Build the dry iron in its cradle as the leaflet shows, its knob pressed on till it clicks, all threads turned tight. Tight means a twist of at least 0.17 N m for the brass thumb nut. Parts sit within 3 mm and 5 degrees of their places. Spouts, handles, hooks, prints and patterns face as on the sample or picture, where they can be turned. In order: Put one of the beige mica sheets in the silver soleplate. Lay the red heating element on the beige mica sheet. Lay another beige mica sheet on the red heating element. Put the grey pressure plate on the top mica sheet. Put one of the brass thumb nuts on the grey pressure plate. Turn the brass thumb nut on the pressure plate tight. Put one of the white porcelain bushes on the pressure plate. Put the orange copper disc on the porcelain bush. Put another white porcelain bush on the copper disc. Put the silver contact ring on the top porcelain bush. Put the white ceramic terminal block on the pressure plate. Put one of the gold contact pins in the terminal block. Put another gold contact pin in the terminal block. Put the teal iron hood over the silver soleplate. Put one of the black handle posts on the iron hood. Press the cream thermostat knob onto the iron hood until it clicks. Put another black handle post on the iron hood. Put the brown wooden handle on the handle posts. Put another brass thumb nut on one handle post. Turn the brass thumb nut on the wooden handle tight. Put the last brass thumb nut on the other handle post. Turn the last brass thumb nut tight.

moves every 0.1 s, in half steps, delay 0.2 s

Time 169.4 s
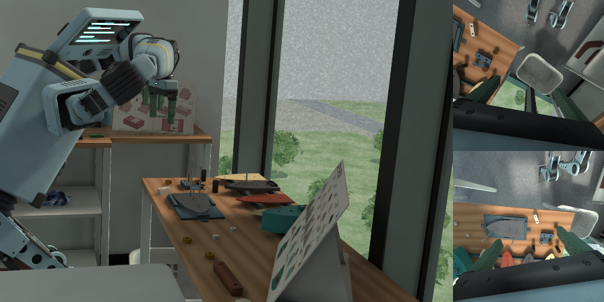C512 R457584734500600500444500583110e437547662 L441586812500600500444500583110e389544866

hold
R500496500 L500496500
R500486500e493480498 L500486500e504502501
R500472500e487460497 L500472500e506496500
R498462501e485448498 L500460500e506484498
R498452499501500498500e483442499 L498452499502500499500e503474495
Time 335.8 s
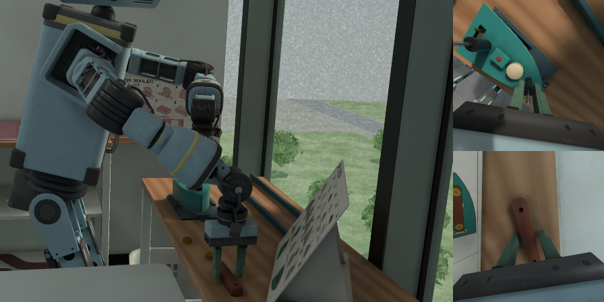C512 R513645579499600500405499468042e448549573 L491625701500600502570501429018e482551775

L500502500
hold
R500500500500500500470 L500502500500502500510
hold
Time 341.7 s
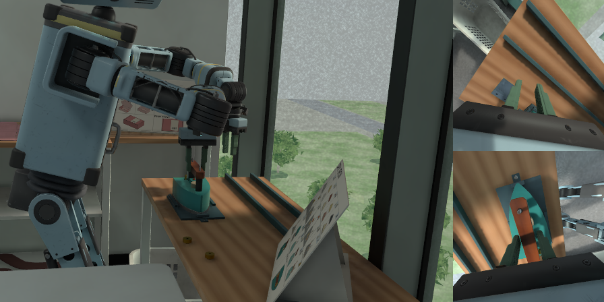C512 R486618714500600500403500474034e496560637 L512618779499600501570502428028e461544832

hold
R500474500
R503450495
R512448468
R519460436
R524480416
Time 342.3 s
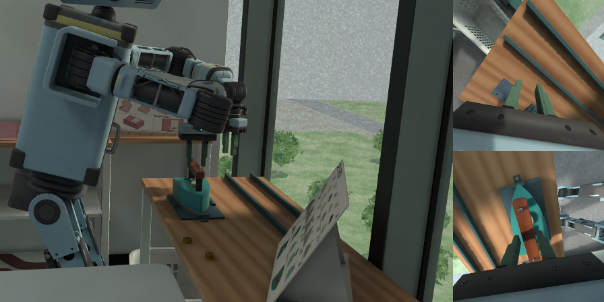C512 R486612714500600500403500474034e497558637 L512618779499600501570501428028e461544832

R525500406
R520512403e462490403
R515518404e455490407
R510522404e449494408
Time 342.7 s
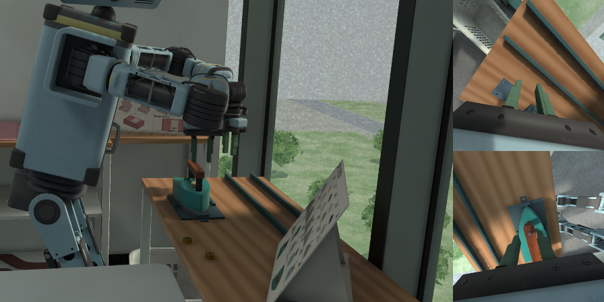C512 R491608697500600500403500474034e493554619 L512618779499600501570501428028e461544832

R504528403500500500504e442498412
R498532405
R494532406
R489538408
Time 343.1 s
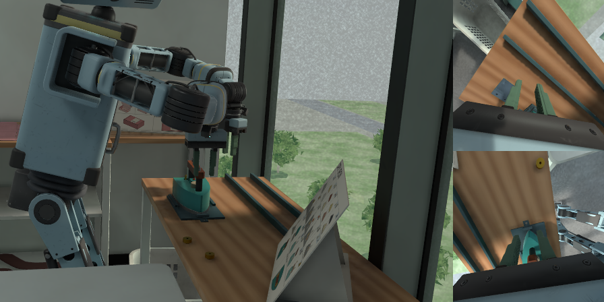C512 R494613675500600500403500474037e482552599 L512618779499600501570502428028e461544831

R485542411
R482546414
R482550420
R480558429
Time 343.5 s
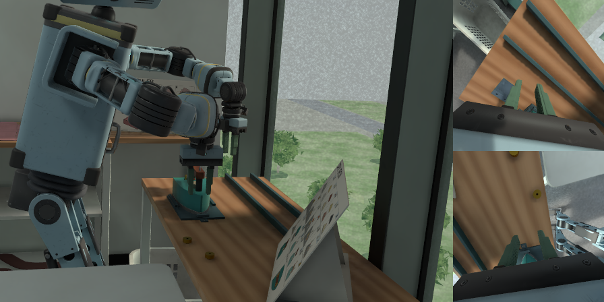C512 R491621655500600500403500474038e466552583 L512618779499600501570501428028e461544831

R481564439
R487556460
R493542483
R498522494
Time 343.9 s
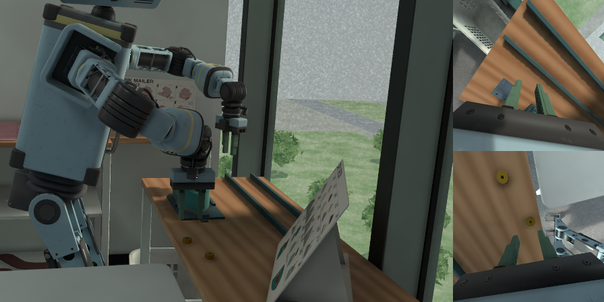C512 R487633639500600500403500474038e453551575 L512618779499600501570501428028e461544831

hold
R500500500
hold
R500504500
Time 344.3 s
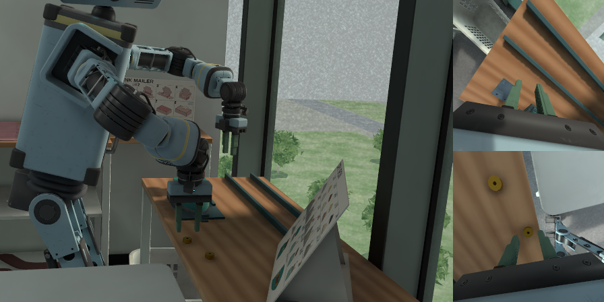C512 R486639637500600500403500474038e452552575 L512618779499600501570502429028e461544831

R501518502
R501534502
R500534500
R500526500e510506507
R500514500
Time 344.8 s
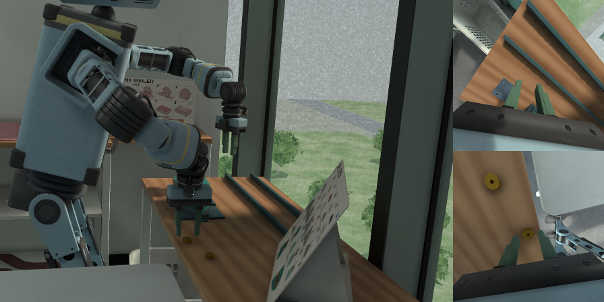C512 R486643637500600500403500474038e453554576 L512618779499600501570502429028e461544831

hold
hold
R500500500500500500476
hold
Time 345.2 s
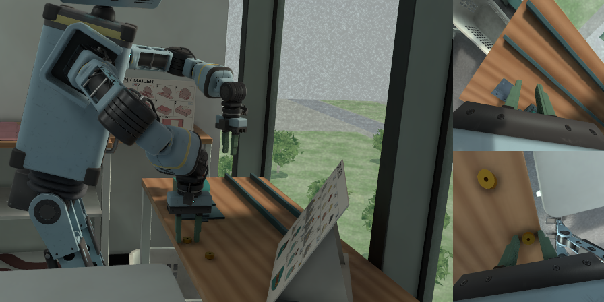C512 R486647637500600500403500474038e454555576 L512618779499600501570502428028e461543831

hold
hold
hold
hold
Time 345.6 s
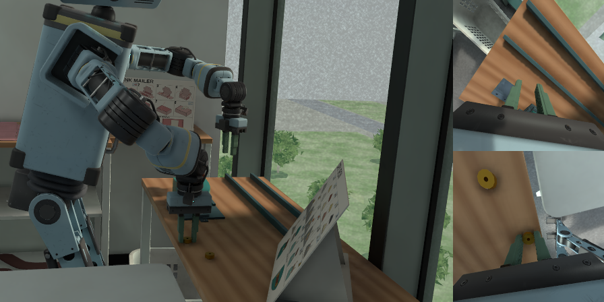C512 R486647637500600500403500474023e454555576 L512618779499600501570502428028e461544831

R499472502
R496444509
R491424527
R484420546
R480424562
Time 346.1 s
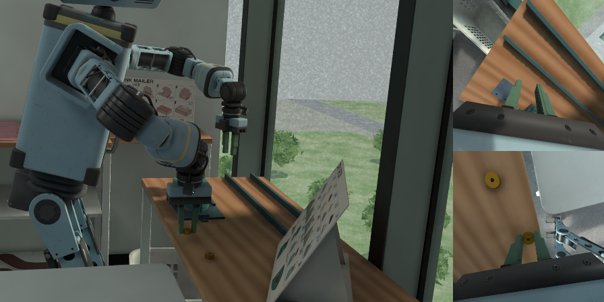C512 R486639638500600500403500474023e453553575 L512618779499600501570502428028e461543831

R477434575 L500500500
R480444583e566506542
R481450586
R484458590
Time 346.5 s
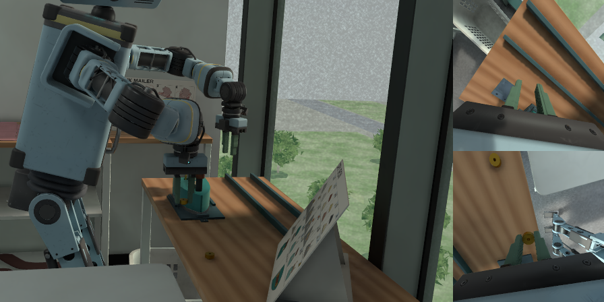C512 R481623653501600500403501474023e459552578 L512618779499600501570502429028e461544831

R485462594
R488466597
R492468598
R497472599e567502604
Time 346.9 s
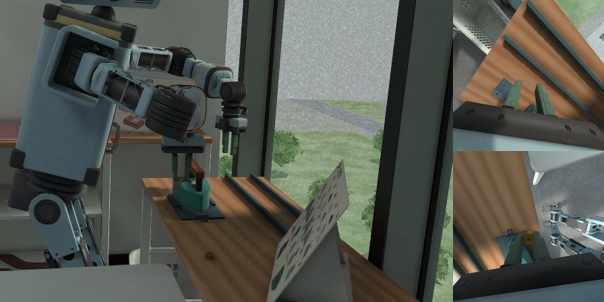C512 R478613673500600500403500474023e476555593 L512618779499600501570502429028e461544831

R499476600e559498606
R505480598
R507482600
R512484601
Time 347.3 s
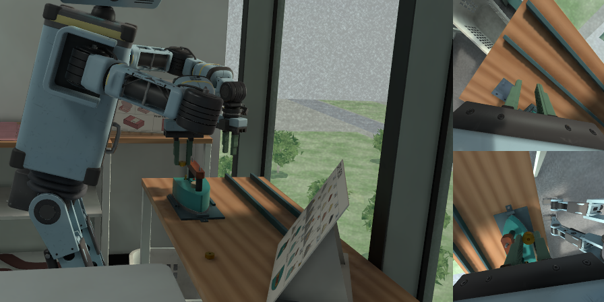C512 R477608694500600500403500474023e491556615 L512618779499600501570502428028e461543831

R516490601
R519496598
R521502588
R515516560
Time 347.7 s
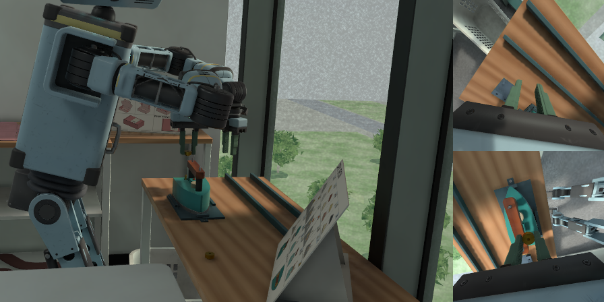C512 R480605717500600500403500475023e498556639 L512618779499600501570502428028e461544831

R508526529
R504520507
hold
hold
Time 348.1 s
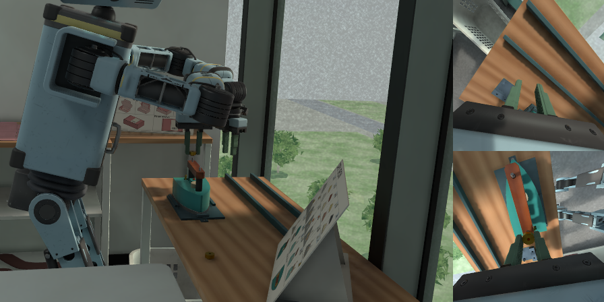C512 R482608728500600500403500475023e498557651 L512618779499600501570502428028e461544831

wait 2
R500502500
R500506500
R500508500
R500510500
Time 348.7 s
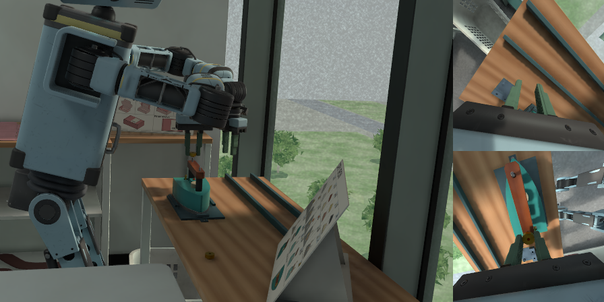C512 R483609728500600500403500474023e498558651 L512618779499600501570502428028e461544831

R500512500
R500512500
R500510500
hold
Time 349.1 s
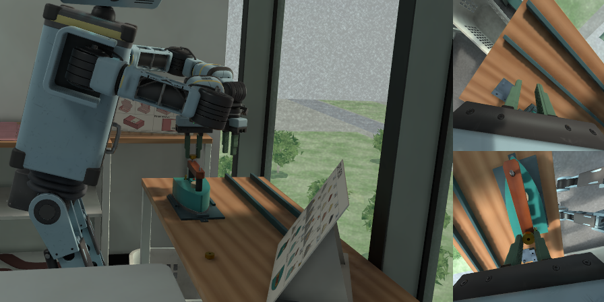C512 R483611728500600500403500474023e497559651 L512618779499600501570502429028e461544831

hold
hold
R500502500500546500505
R500502500500592500500e496514499
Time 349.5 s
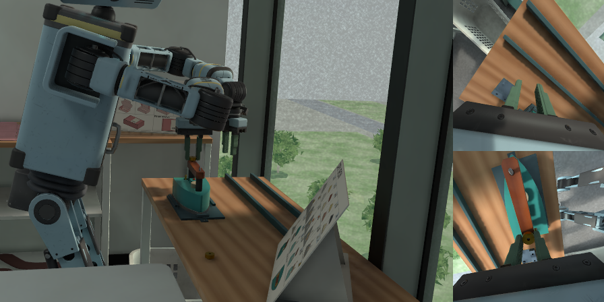C512 R482612728500600500403500474023e497560651 L512618779499600501570502429028e461544831

R500502500500608500500
R500502500500610500500
R500502500502610499500
R500502500502612499500
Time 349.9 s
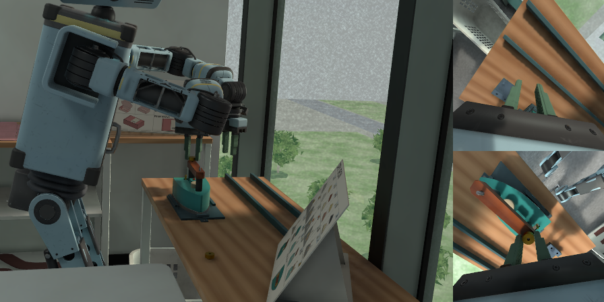C512 R482612728500600500407500537024e496562651 L512618779499600501570501428028e461543831

R500502500500610500500
R500502500501610502500e490526503
R500502500500610500500
R500502500500610500500
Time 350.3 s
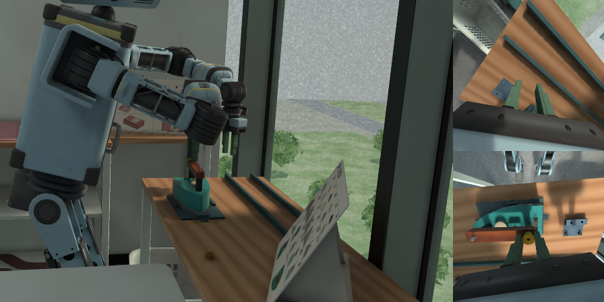C512 R483612728500600500466500594024e494569652 L512618779499600501570502428028e461544831

R500502500502610499500
R500502500502610499500
R498502501502608499500e483530505
R498502501500596500510e488520503
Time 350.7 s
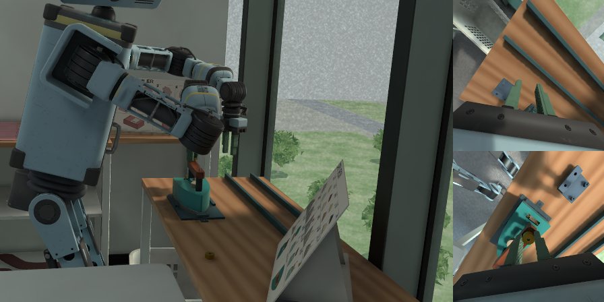C512 R483612728500600500547500588024e491575653 L512618779499600501570501429028e461544832

R498502501500516500507e517466493
R500500500500436500500e534434486
R504498499500398500500
R499502498501390502500
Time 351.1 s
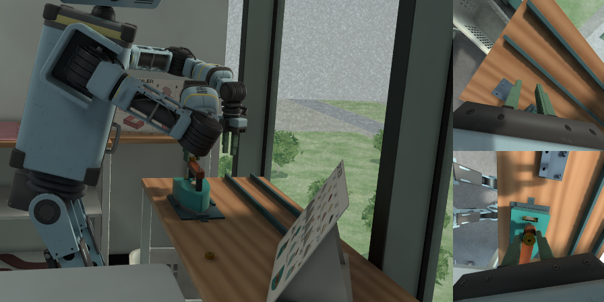C512 R482613728501600500575499566031e491576653 L512618779499600501570502428028e461544831

R500500500500390500500e513468496
R500498500500390500500
R500498500500390500500
R500500500500390500500
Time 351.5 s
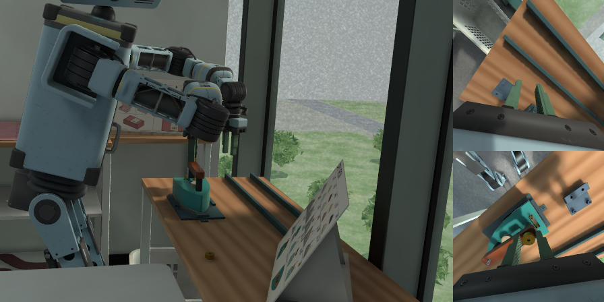C512 R482613728501600501502499600031e495567651 L512618779499600501570502428028e461544831

R500500500500390500500
R500500500500390500500e509472502
R500498500498390501500
R500498500498392499500
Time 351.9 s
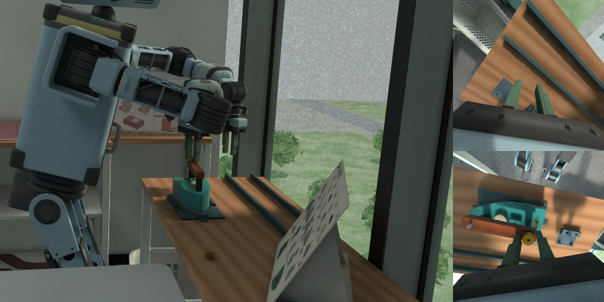C512 R482613728500600501427499568031e497562651 L512618779499600501570502428028e461543831

R501500502500390500500
R500500500500390500500
R502500499500392500500
R500500500500394500500
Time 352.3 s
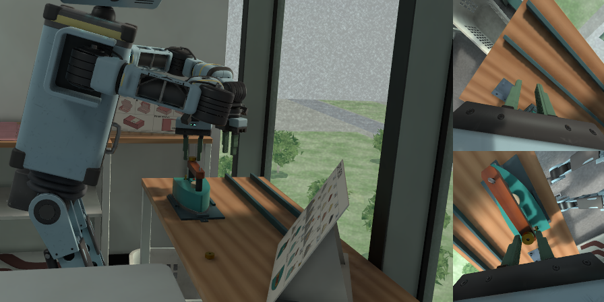C512 R482613728500600500400500492031e498556651 L512618779499600501570501429028e461544832

R500500500500392500500
R500500500500390500500
R500500500499390498500
R500500500499400498489
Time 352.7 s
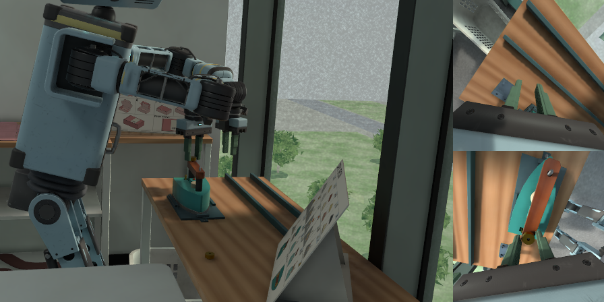C512 R482613728500600501437500422031e499553651 L512618779499600501570502429028e461544832

R500500500500474500500
R500500500501558502500
R500500500500602500500
R500500500500610500500
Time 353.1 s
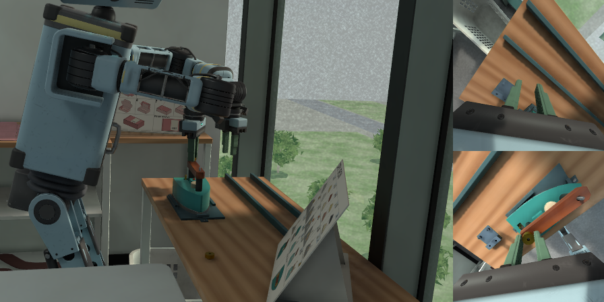C512 R482613728500600501472501404024e499551652 L512618779499600501570502429028e461544832

R500500500500610500495e498514499
R500500500502610499500
R500500500502610499500
R500500500500610500500
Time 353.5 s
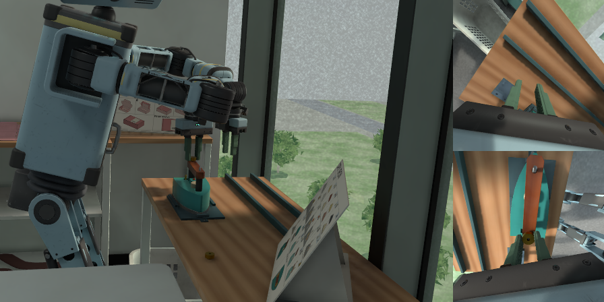C512 R482613728500600500411500455024e498555652 L512618779499600501570502428028e461544832

R500500500501610502500
R500500500502610501500e493518498
R500500500500610500500
R500500500500610500500
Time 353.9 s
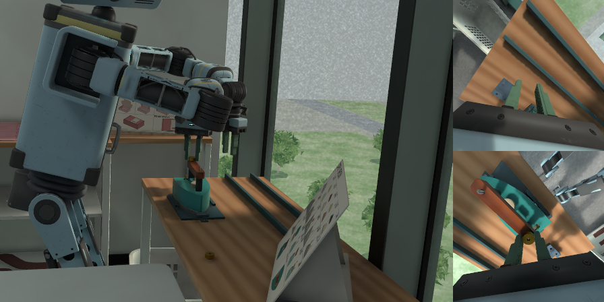C512 R482613728500600501407500536024e497560651 L512618779499600501570501429028e461544832

R500500500500610500500
R500500500502610499500
R500500500502610499500
R500500500501610502500e492524500
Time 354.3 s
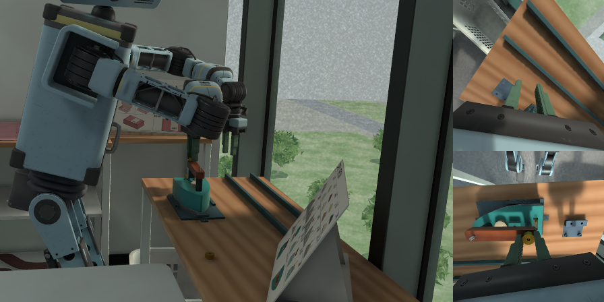C512 R482613728500600500464500593023e496565651 L512618779499600501570502428028e461544831

R500502500501612502500
R500502500502610499500
R500502500502610499500
R498502501500600500510
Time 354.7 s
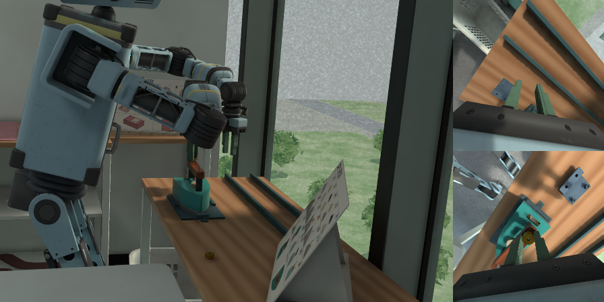C512 R483613728500600500545500589023e493571652 L512618779499600501570502429028e461544831

R498502501500528500507e504490499
R500500500500442500500e523452492
R502498499500400500500
R499502498500390500500e515466496
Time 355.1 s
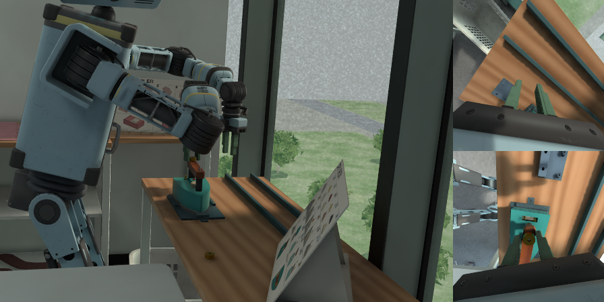C512 R482613728500600500576499565030e491575652 L512618779499600501570501429028e461544831

R500500500500390500500
R500498500500390500500
R500498500500390500500
R500500500500390500500e508472500
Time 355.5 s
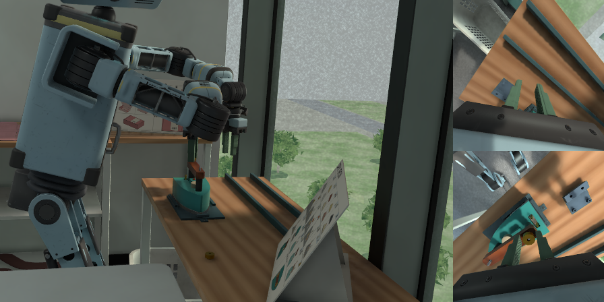C512 R482613728500600501504499600030e495566651 L512618779499600501570502428028e461544831

R500500500498390501500
R500500500498390501500
R500500500500390500500
R500500500500390500500
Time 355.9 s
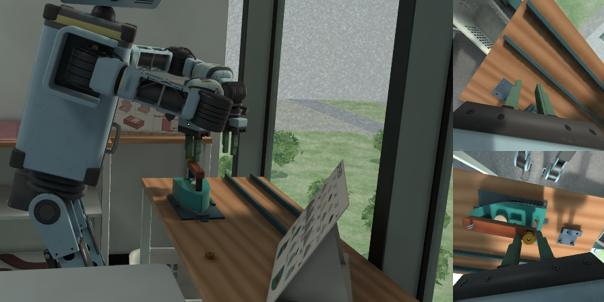C512 R482613728500600500428500570030e497560651 L512618779499600501570502429028e461544832

R500500500500390500500e505474503
R500500500500390500500
R501498502499392498500e502488501
R500500500500394500500
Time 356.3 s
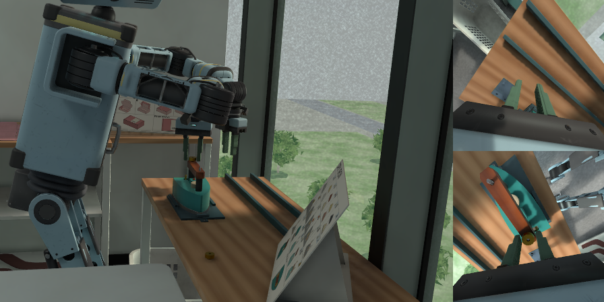C512 R482613728500600501400500494030e498556651 L512618779499600501570502428028e461544831

R500500500500394500500
R500500500500392500500
R500500500499390498500
R500498500499394498500
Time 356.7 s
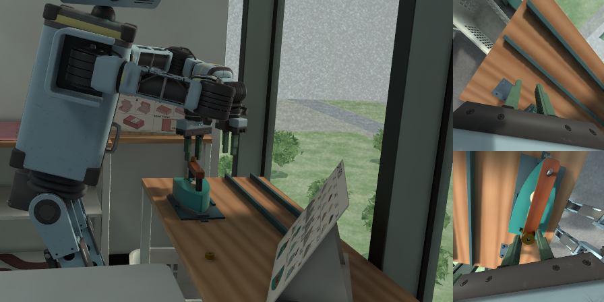C512 R482613728500600501436501423030e499553651 L512618779499600501570502428028e461544831

R500498500500428500500
R500500500500470500500
hold
hold
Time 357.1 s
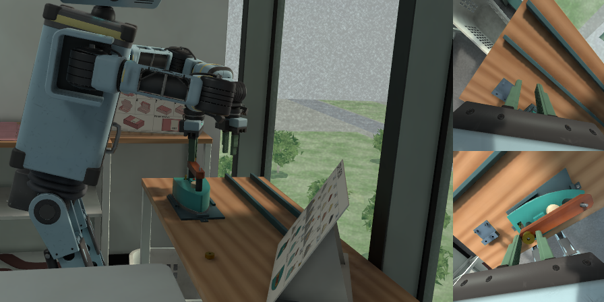C512 R482613728500600501494501400030e499550652 L512618779499600501570502428028e461543831

R500500500500548500489
R500500500501594502500e498510501
R500502500501610502500
R500502500500610500500
